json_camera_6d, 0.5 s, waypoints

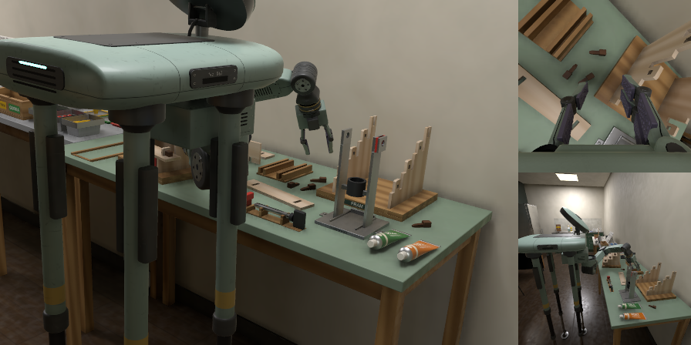R 176 -77 1723, 22 72 65, 97 -19 -12, 55. Base. Camera 594, 6 -95 -31
{"arm": {"position": [0.176, -0.077, 1.723], "rotation": [-0.037, -0.663, 0.748, 0.975, -0.189, -0.119], "gripper": 0.055}, "base": [0.000, 0.000, 0.000]}

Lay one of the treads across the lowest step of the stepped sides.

{"arm": {"position": [0.077, -0.019, 1.711], "rotation": [-0.535, -0.445, 0.718, 0.844, -0.263, 0.467], "gripper": 0.075}, "base": [0.000, 0.000, 0.000]}
